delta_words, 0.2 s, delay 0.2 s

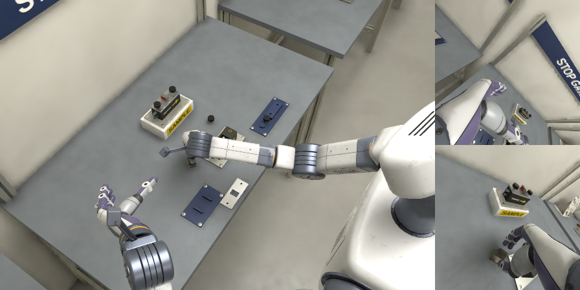R -93 1118 751, 0 100 -1, -24 1 97, 31, tips 15 24 124, 23 70 126, 6 70 125, -10 40 66, -21 39 60. L -191 732 413, 15 25 96, 92 -39 -4, 96, tips 15 12 123, 21 -106 124, 4 -106 125, -13 -107 122, -28 -104 102. Camera 1175, 0 82 58, 100 0 0

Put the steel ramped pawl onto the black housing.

R down 24 tipaway 1 open 1t500500500i500500500m500500500r500500500l500500500 L right 0
